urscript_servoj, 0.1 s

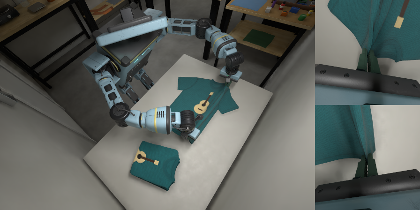R joints 122 29 -93 65 89 -84 -53, 662 -235 891, 9 0 -100, 100 -3 9, 4. L joints 123 23 -96 57 91 -83 -58, 680 209 892, 9 1 -100, -100 4 -9, 5. Torso joints 366. Base. Camera 773 -484 1726, -40 32 -86, 78 61 -13
servoj([2.1248, 0.5146, -1.6273, 1.1376, 1.5584, -1.4697, -0.9203]) # right
rq_move(245) # right
servoj([2.1445, 0.3976, -1.6732, 0.9954, 1.5960, -1.4573, -1.0091]) # left
rq_move(244) # left
set_torso([0.366])
set_base([0.000, 0.000, 0.0000])

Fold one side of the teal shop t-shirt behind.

servoj([2.1591, 0.5255, -1.6238, 1.1594, 1.5588, -1.4741, -0.9090]) # right
rq_move(252) # right
servoj([2.1802, 0.4173, -1.6730, 1.0387, 1.5940, -1.4535, -0.9755]) # left
rq_move(250) # left
set_base([0.000, 0.000, -0.0001])
